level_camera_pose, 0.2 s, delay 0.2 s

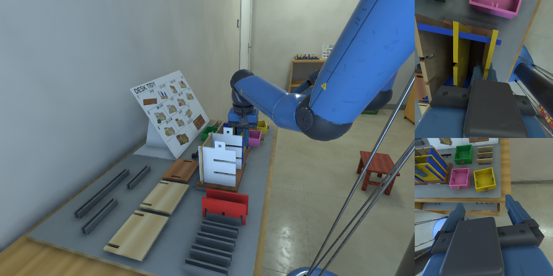R 384 267 990, -76 64 11, 13 -1 99, 94. L 116 363 752, 5 99 17, 95 0 -30, 10. Base. Camera 1267, -1 42 91, 100 4 0
R596567498424564511513499599094 L529591438505599517595500470010 B500500500

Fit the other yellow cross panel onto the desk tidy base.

L529592438505598517595500470025
